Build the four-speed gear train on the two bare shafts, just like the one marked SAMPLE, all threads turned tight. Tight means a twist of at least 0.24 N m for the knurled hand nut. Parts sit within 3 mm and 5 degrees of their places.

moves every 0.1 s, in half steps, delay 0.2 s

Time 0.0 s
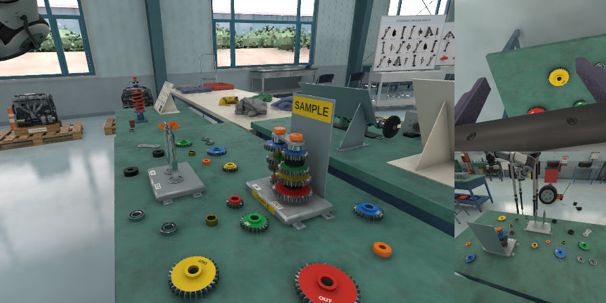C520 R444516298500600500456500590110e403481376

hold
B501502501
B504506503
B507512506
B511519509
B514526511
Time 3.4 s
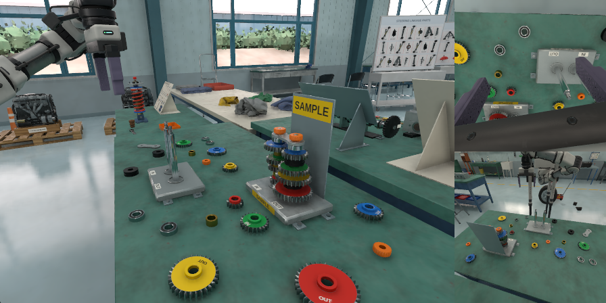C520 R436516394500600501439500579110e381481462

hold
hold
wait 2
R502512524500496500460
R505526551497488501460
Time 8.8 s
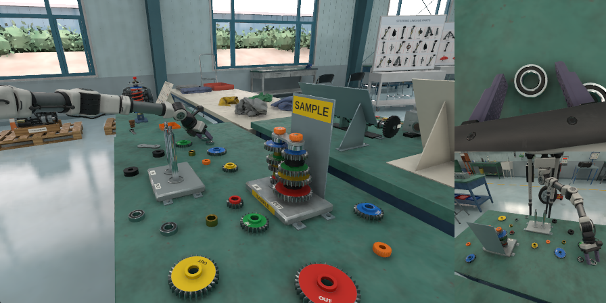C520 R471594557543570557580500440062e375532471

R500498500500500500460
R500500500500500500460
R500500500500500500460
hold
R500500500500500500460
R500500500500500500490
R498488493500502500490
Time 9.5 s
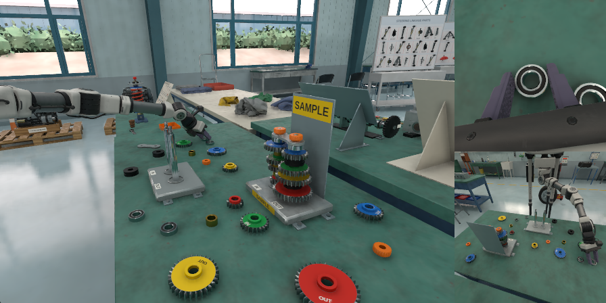C520 R471594557543570557580500440041e375532471

R495466483500504500490
R488444462500508500500
R481436436500512500500
R475436416500516500500e411442516
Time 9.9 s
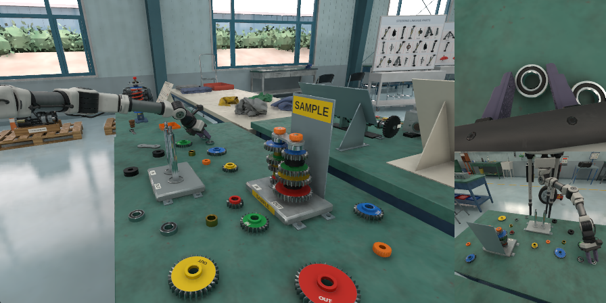C520 R470591556543570556579500439041e372530472

R475442406500518500500e415444511
R474448401498518499500e418456504
R473454400497518501500e426466498
R472448402499518502500e429462495
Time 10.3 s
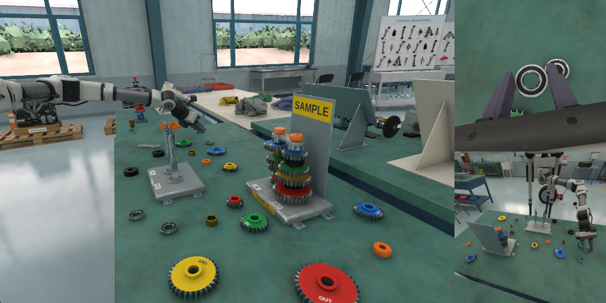C520 R466579541549570552573500431041e355519475

R471456398499520502500e433464492
R471450400500520500500e438458490
R469460399500520500500e441464487
R469458399498520499500
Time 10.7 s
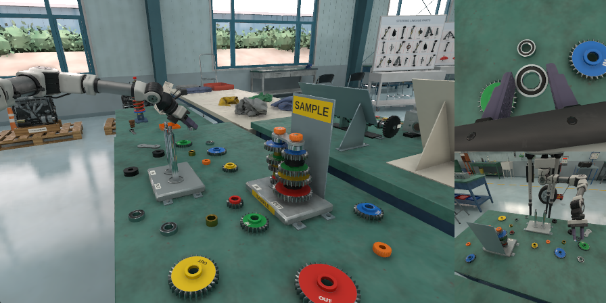C520 R460569521555570545564501423041e341512474

R469458399498518499500
R469456399500518500500
R471456400500518500500
R471456400499516502500e463460480
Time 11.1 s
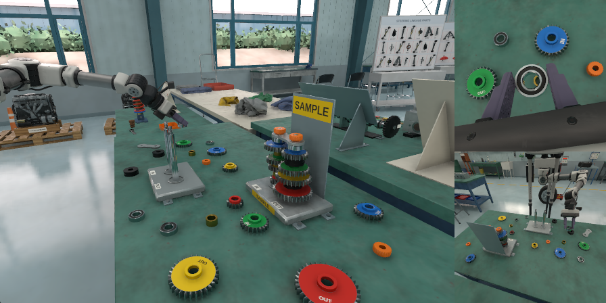C520 R454561500560570538553500415041e329505471

R469456399499514502500e465460479
R469456399500512500500e468462478
R471458400498512499500e470466478
R473456400498510499500
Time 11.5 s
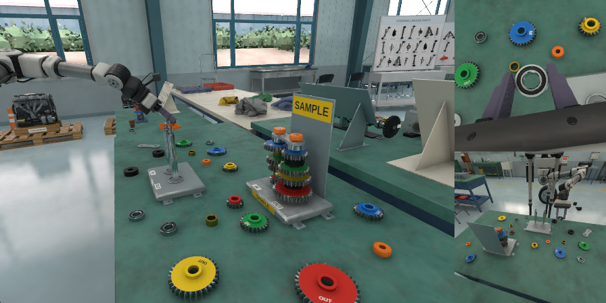C520 R447552480563571531544501410041e320498467

R474456401500508500500
R477462411
R483470430
R491480456
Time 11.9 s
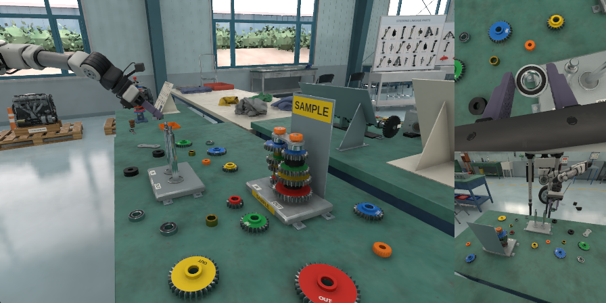C520 R442543460566571527537500407041e315491463

R497490480
R500498494
hold
hold
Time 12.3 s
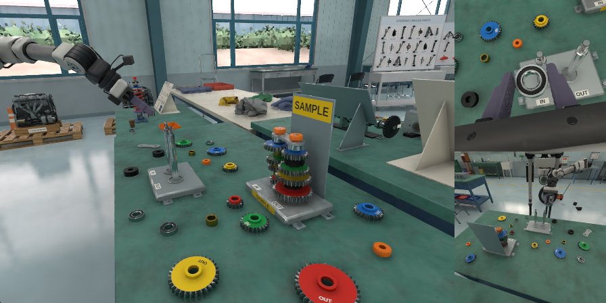C520 R439538449566570526537500407041e314488462

R523504502
R544508503
R556514504e566496524
R554518505
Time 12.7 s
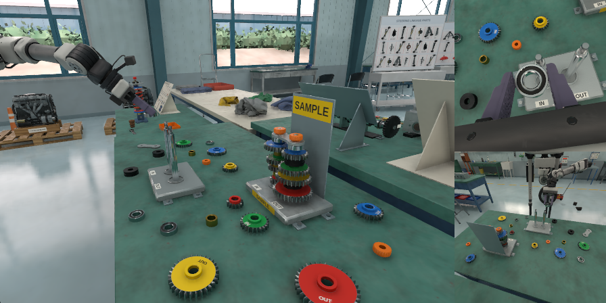C520 R442539449566570526537500407041e316488462

R537532503500500500500
R519544501
R506548500
R500546500
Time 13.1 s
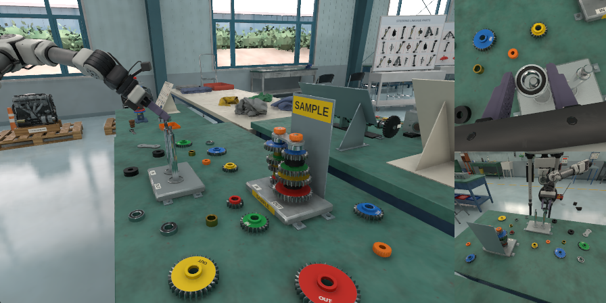C520 R451543450566571526537500407041e328489467

R500556500
R500572500e510546514
R502594501e515562516
R502604501e515580516
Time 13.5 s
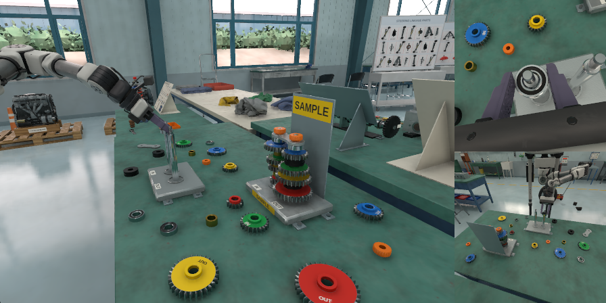C520 R452555450566571526537500407041e331496470

R502610501e514588514
R501610503e507592509
R502592501
R502568501
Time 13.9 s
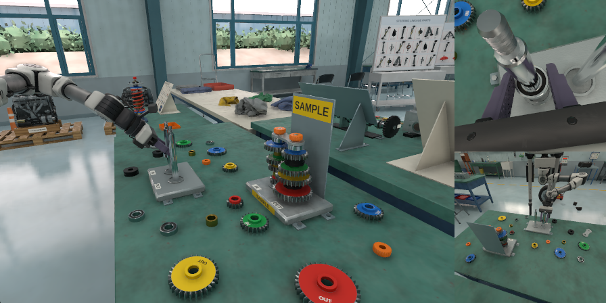C520 R452577450566571526537500407041e334511473

R500536500e503530499
R499514502e500506500
hold
hold
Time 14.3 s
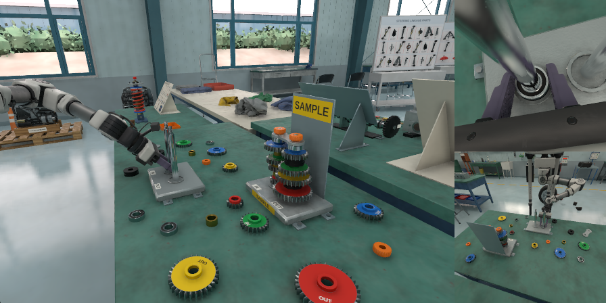C520 R452589450566571526536501407041e334524473

R502504501497500501521
hold
hold
hold
hold
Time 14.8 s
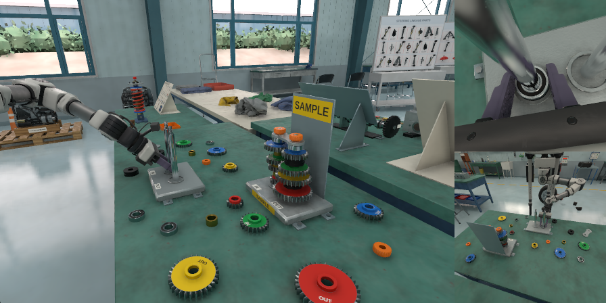C520 R452589450566571526536501407042e334523473

R499504508500498500500
R495498502
R475488506
R456478516500502500500
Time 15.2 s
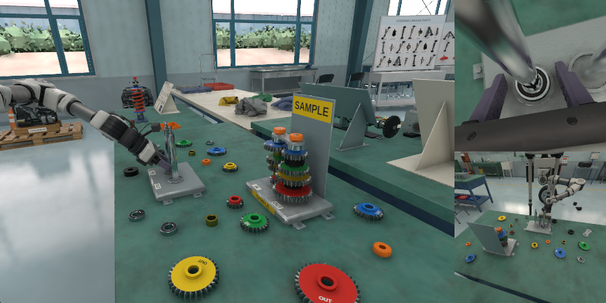C520 R452589450566571526536500407062e334523473

R448472536500506500500
R456476556500512500500e434422478
R481486582500516500500e464410482
R504492610503516499500e502410490
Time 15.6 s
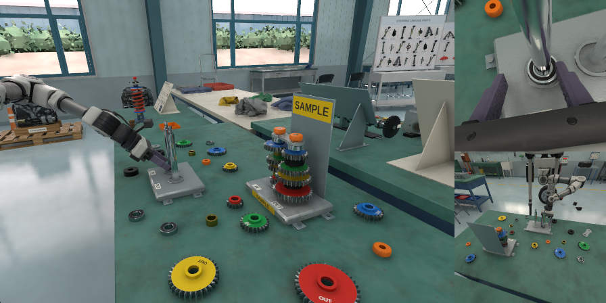C520 R445586454566571525535500406063e325518471

R529500607500514500500
R541502604500508500500
R549500603e581442506
R551500604500498500500e590452505
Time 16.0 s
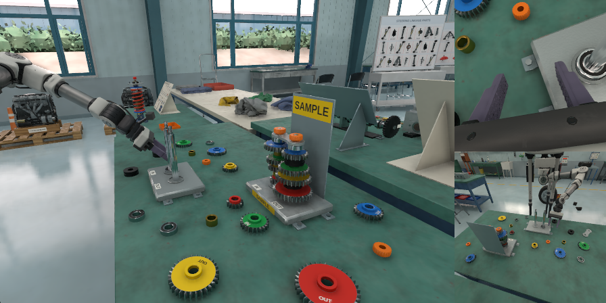C520 R444584472569571516523500403062e324500469

R556500603500494500500e590468505
R555502599500492500500e588484504
R553500594500490500500e568506506
R549500588500490500500e531552515
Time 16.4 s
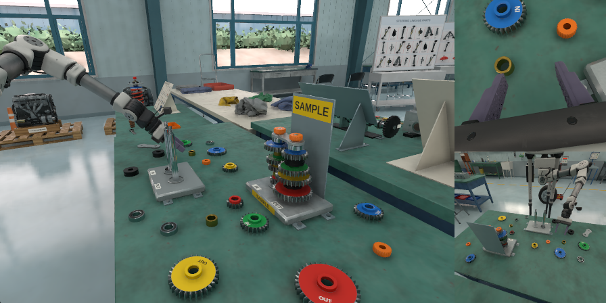C520 R455584494569571516523500403062e342490470

R545502591500490500500e509588522
R545502599500490500500e523590519
R548504603500488500500e541580511
R549508603500488500500
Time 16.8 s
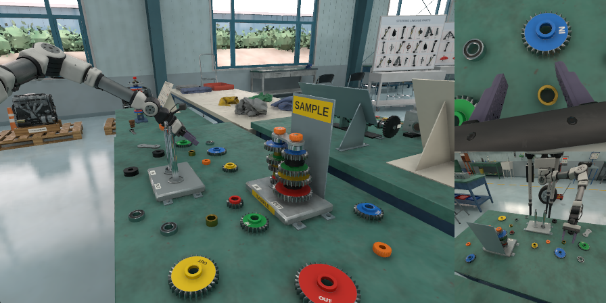C520 R465584512568571521530500404062e351499473

R542514590500490500500
R531522567500492500500
R517520540502494501500
R506512517
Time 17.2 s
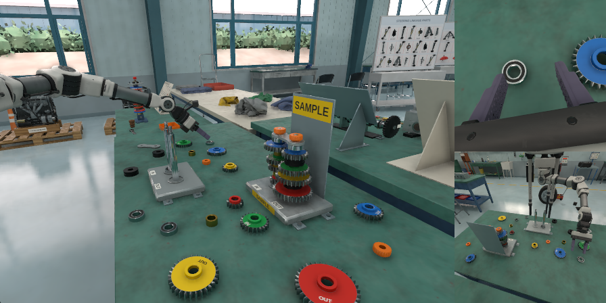C520 R475585533566571525536500407062e361516475

R501504504
hold
hold
hold
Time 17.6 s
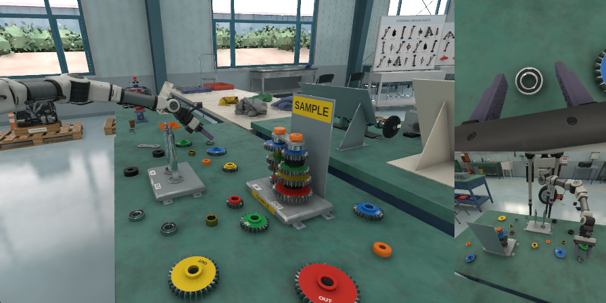C520 R477587538565571527539500408062e366520474

R505512508
R509524516
R507536511
R503534503
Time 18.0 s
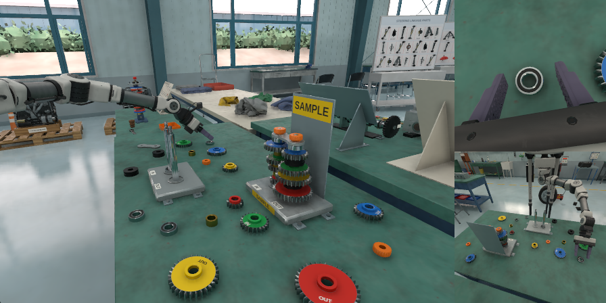C520 R477588539565571528539501408062e367521474

R500520500
hold
hold
R500500500500500500460
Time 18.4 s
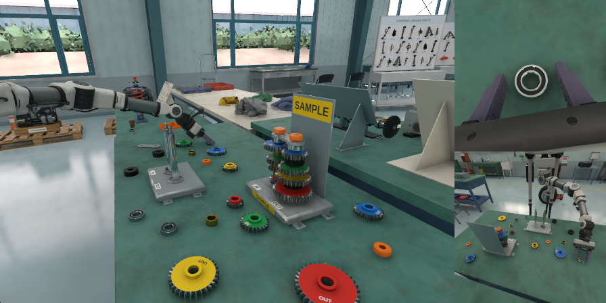C520 R478594540565571528539500408062e370527473

R500500500500500500460
R500500500500498500460
hold
R500500500500500500460
R500500500500502500490
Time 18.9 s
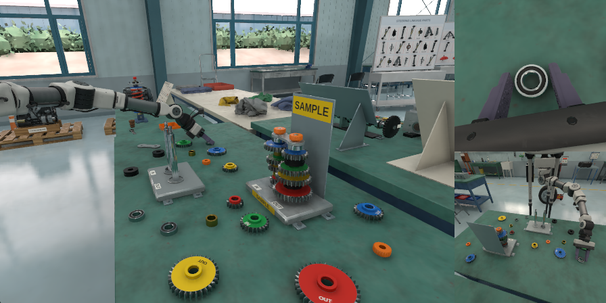C520 R478594540565571528539501408042e370526473

R499496497498500499490
R499476491498498499490
R497452478
R496432454502498501500
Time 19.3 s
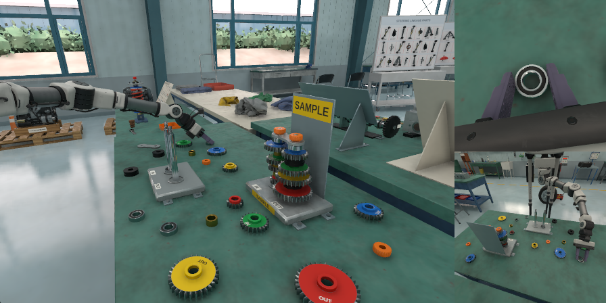C520 R478594540565571527539500408041e369526473

R492428429502498501500
R489432413499496502500
R488438406497496501500e486374480
R488442404497496501500e478404479
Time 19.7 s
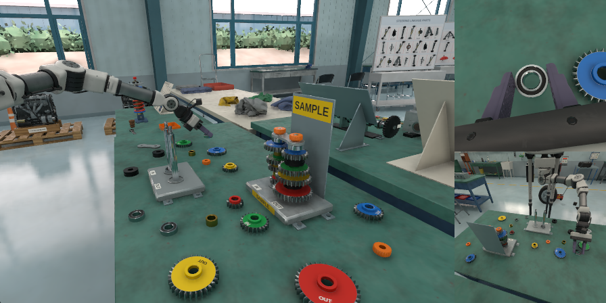C520 R477581529565570530541501409041e364510474

R486444403499496502500e459446489
R486444403e443482498
R488440404e438506505
R488440404e445514505
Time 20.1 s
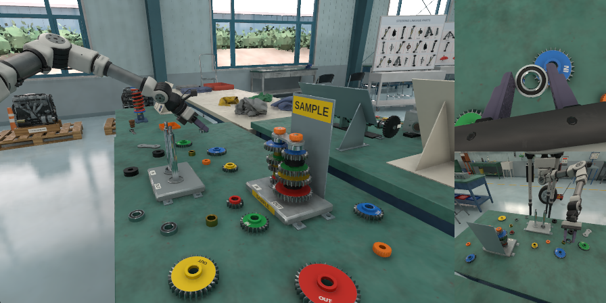C520 R475570512563571531544500410041e359490470

R488438406e454514504
R486440405e464502500
R484444405e470506500
R483448402500502500500e475496497
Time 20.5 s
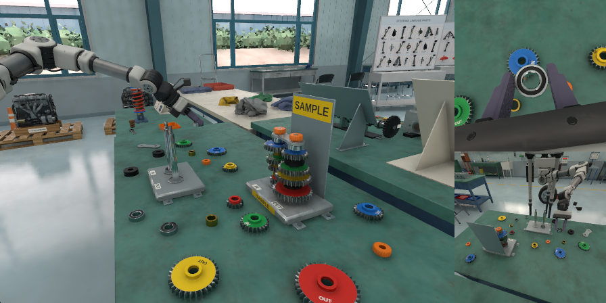C520 R472557490563571531544500410041e348491471

R481454399500504500500e483504500
R478458398e489508502
R476464396500504500500
R475472395500504500500
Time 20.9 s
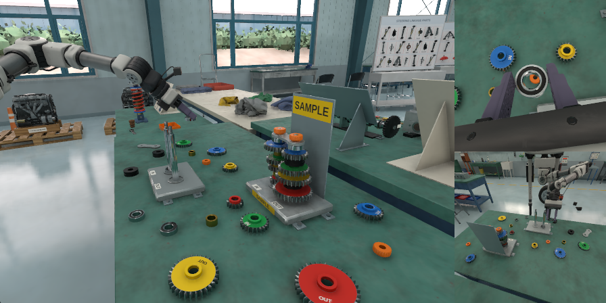C520 R468547470564571530543500410041e343490471

R473478394500504500500
R470484395500504500500e513512505
R471488400500504500500e521518508
R478498422500504500500e525510503
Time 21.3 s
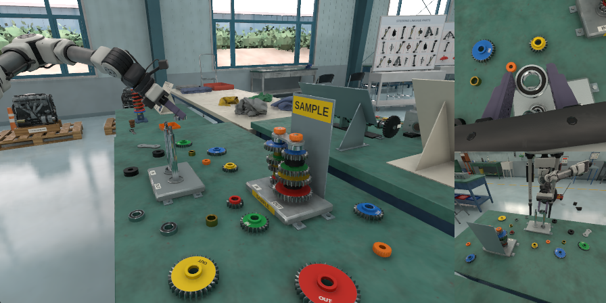C520 R463542448565571529541500409041e343489470

R486504446
R493506472
R497502490
hold
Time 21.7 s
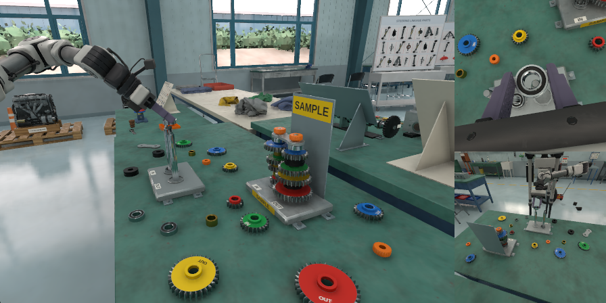C520 R459541434565570528539500408041e347490471

hold
R502520501
R505540504
R503548503
R502546501
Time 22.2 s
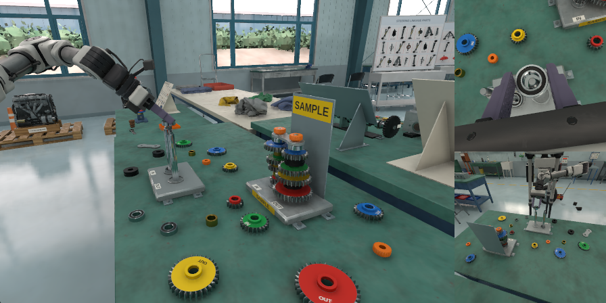C520 R458543433565571528539500408041e348491471

R500556500
R500572500
R502590501e517556511
R500604500e517566511
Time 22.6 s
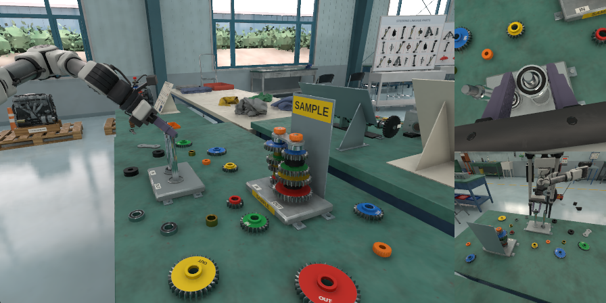C520 R459553433565570528539500408041e350498473

R500610500e519576507
R500608500e516578504
R500590500
R501566498
